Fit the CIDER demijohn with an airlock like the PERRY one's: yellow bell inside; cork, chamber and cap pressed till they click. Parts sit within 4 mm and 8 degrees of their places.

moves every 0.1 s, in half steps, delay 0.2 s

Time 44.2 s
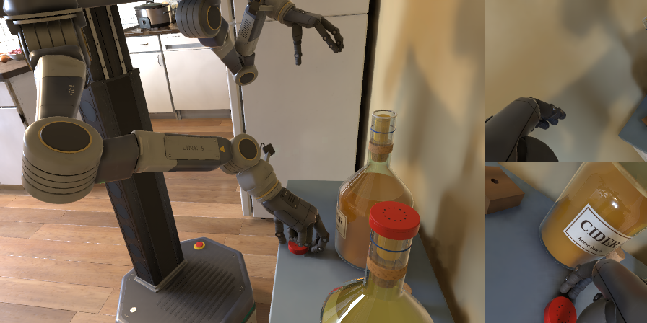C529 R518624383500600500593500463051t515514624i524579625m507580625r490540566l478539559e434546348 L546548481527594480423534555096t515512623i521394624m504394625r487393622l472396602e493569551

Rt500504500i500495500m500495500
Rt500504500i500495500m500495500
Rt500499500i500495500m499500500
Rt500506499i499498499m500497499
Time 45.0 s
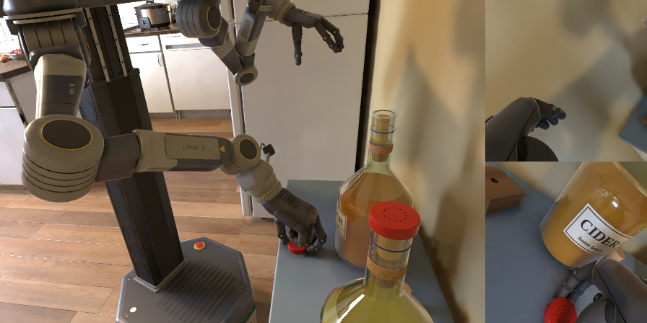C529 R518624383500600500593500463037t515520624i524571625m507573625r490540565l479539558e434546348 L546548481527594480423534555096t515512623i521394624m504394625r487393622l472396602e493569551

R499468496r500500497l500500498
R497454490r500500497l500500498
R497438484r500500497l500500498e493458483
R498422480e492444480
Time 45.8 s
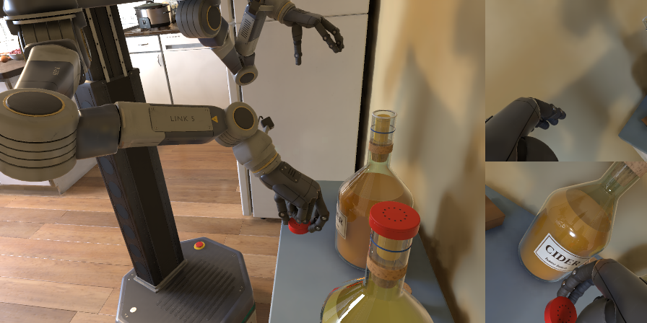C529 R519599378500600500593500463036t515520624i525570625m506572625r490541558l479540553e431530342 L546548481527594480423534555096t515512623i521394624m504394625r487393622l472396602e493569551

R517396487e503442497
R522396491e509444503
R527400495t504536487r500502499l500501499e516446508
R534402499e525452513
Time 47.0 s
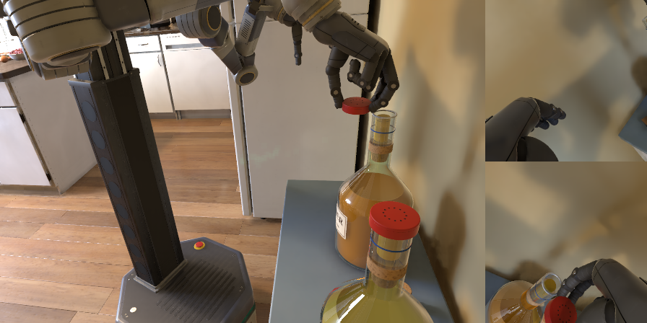C529 R547544379499600500593501463035t515521624i525571625m506572625r490543556l478542551e452502354 L546548482527594480423534554096t515512623i521394624m504394625r487393622l472396602e493569551

R522506499
hold
R499500497
R498500499501500498500
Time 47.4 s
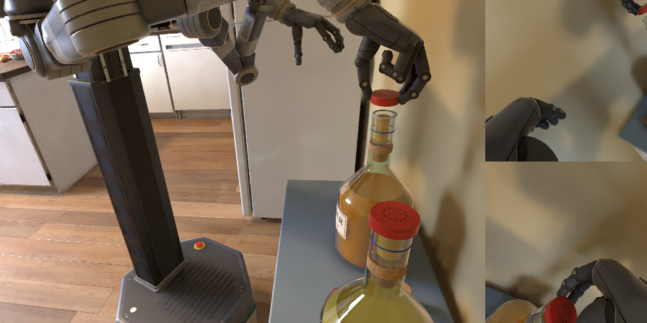C529 R554544379499600500593501463035t515521624i525571625m506572625r490543556l478542551e456503358 L546548482527594480423534555096t515512623i521394624m504394625r487393622l472396602e493569551

hold
R498506499501500503500
R501516498504500512500
R502522501505500515500
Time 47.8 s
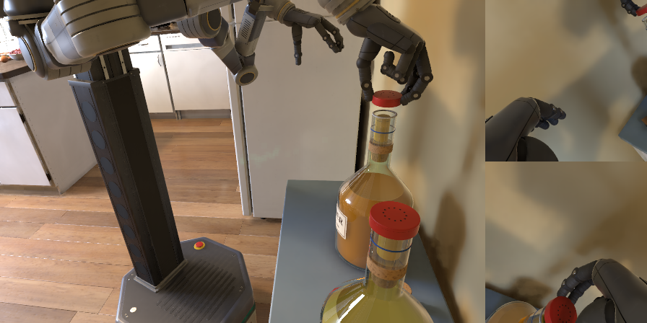C529 R554545379500600500593500463035t515521624i525571625m506572625r490543556l478542551e457504358 L546548482527594480423534555096t515512623i521394624m504394625r487393622l472396602e493569551

R500518500
R496510501499500502500
R492504499
R492502499499500497500
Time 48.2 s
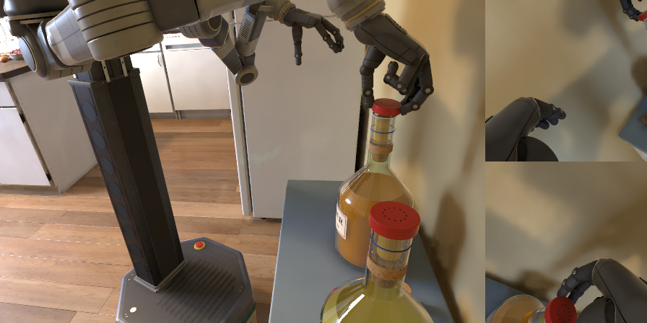C529 R555549379492600503593508463035t515521624i525571625m506572625r490543556l478542551e460506360 L546548482527594480423534554096t515512623i521394624m504394625r487393622l472396602e493569551

R494504500498500495500
R496506501497500490500
R496506501496500488500
R496504501497500490500
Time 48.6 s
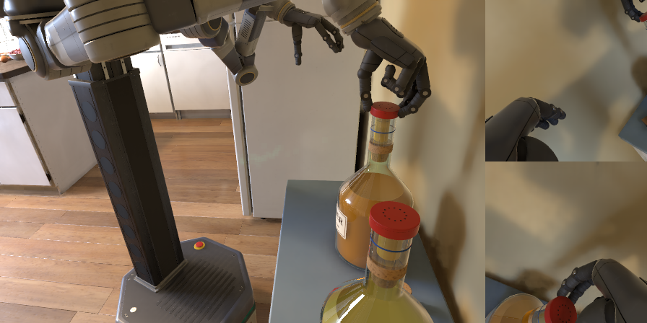C529 R554550379496600501593504463035t515521624i525571625m506572625r490543556l478542551e458506358 L546548482527594480423534555096t515512623i521394624m504394625r487393622l472396602e493569551

hold
Rt505535488i497481495m500482493
hold
hold
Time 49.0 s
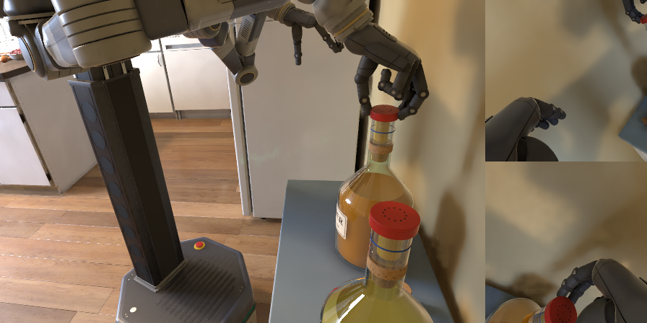C529 R554551379500600499593500463035t515521624i525571625m506572625r490543556l478542551e456507357 L546548482527594480423534555096t515512623i521394624m504394625r487393622l472396602e493569551

R496502501
R496508501
R497512501e502502501
R497514501e500502500
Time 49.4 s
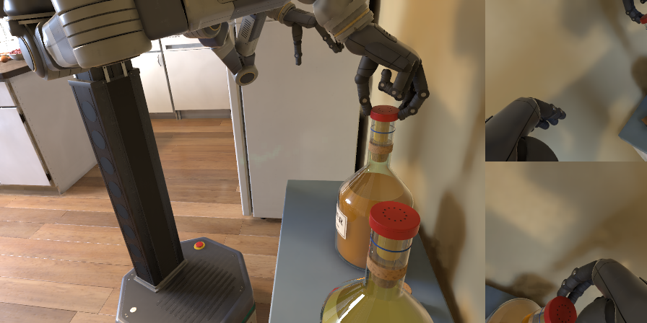C529 R554551379500600499593499463036t516521624i524571625m507572625r490543556l478542551e456507357 L546548481527594480423534555096t515512623i521394624m504394625r487393622l472396602e493569551

R497516501e502504501
R497520501
hold
hold
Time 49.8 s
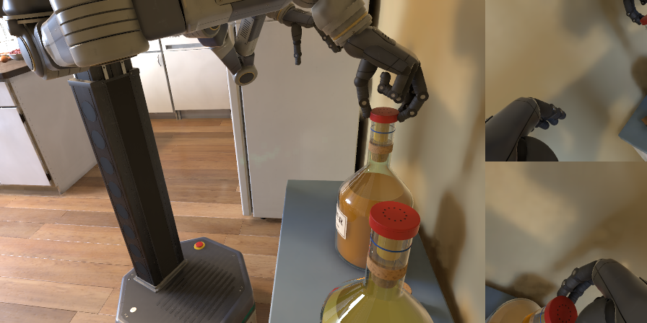C529 R554552379501600499593498463035t516520624i524570625m506571625r490543556l478542551e456507357 L546548482527594480423534554096t515512623i521394624m504394625r487393622l472396602e493569551

R497508501
R497498501
R497494501
R497492503
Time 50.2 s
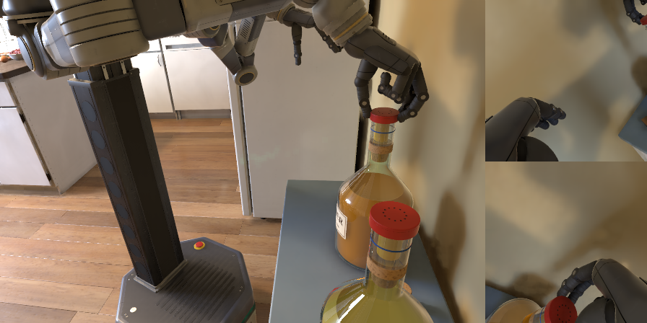C529 R554552379501600499593499463035t516520624i524570625m507571625r490543556l478542551e456507357 L546548481527594480423534555096t515512623i521394624m504394625r487393622l472396602e493569551

R495492502
hold
hold
R497494503t502528492i498486496m499487495
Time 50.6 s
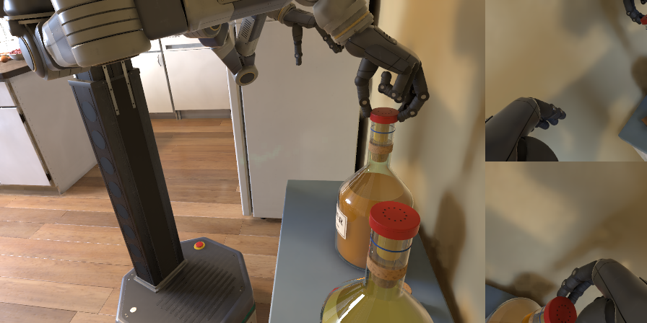C529 R554552379500600499593500463036t516520624i524571625m506572625r490543556l478542551e456506357 L546548481527594480423534555096t515512623i521394624m504394625r487393622l472396602e493569551

R497496501t501510498i499495499m500495499
R497498501t500499500i500501500m500501500
Rt500498500i500502500m501502500
Rt500497500i500503500m500503500
Rt501497500i500504500m500503500
R496490499t500490500i500511500m500512500r500498503l501498503
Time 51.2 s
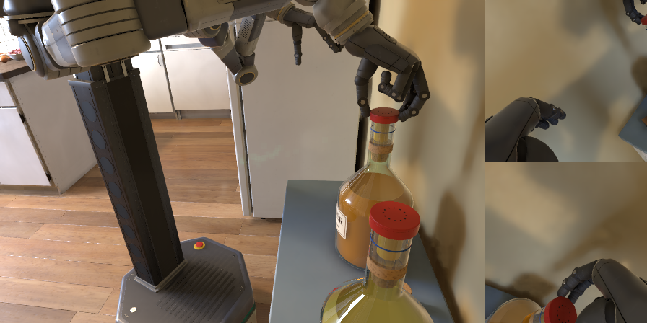C529 R554551379500600499593499464043t516517624i524574626m506575625r490543556l478542551e456506357 L546548482527594480423534554096t515512623i521394624m504394625r487393622l472396602e492569551

R494480498t500490500i500512500r500497504l501497504
R480476495499500497500t499493500m500507500r500499505l500499503
R463476491499500496500i499503500r500499503l500499502
R439478487498498493500l500500502e445484464
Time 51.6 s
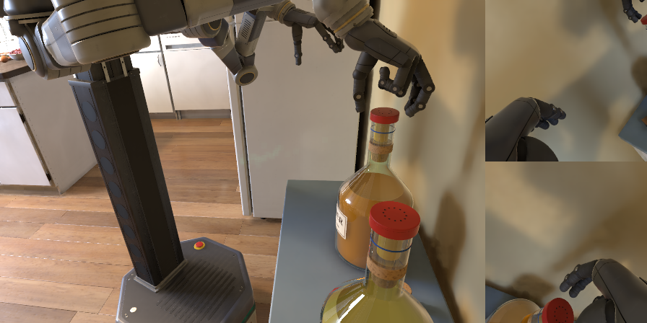C529 R553548379501600499593499464063t516508625i524586626m507586625r490541560l478540554e455505356 L546548482527594480423534554096t515512623i521394624m504394625r487393622l472396602e493569551

R419482484497496490500r500500502e423484454
R403488481497496490500r500500502l501500502e409492451
R397492479497496490500t500501500r500500502e399498454
R395496480497496490500r500500502l500500502e395506461
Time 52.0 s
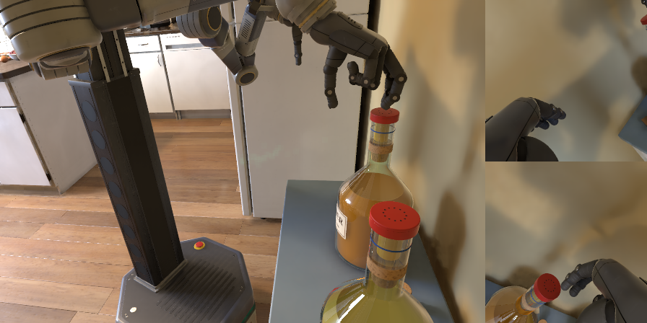C529 R537544376508600497593492465064t515507625i523586626m506586625r490540563l478540557e439502347 L546548482527594480423534555096t515512623i521394624m504394625r487393622l472396602e493569551

R395496480498496489500r500500502l500500502e394536465
R395500478498496489500r500500502e389550472
R395502478498496489500e381542484
R395504480497496490500e374536496
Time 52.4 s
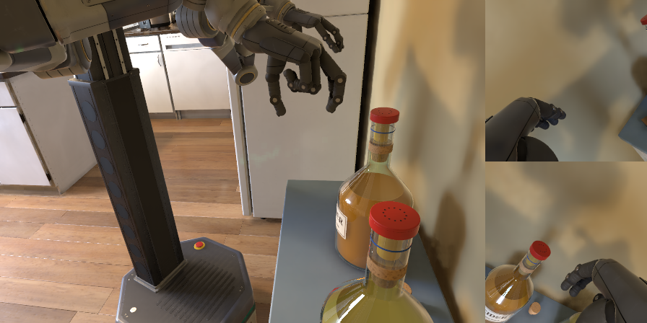C529 R514544371517598495593482468063t515507624i523586626m506586625r490540565l478539559e415508339 L546548481527594480423534555096t515512623i521394624m504394625r487393622l472396602e493569551

R395506480497496490500e365540510
R395508480497496490500e357544526
R397512479497496490500e361554547
R411512482497496490500e374554558
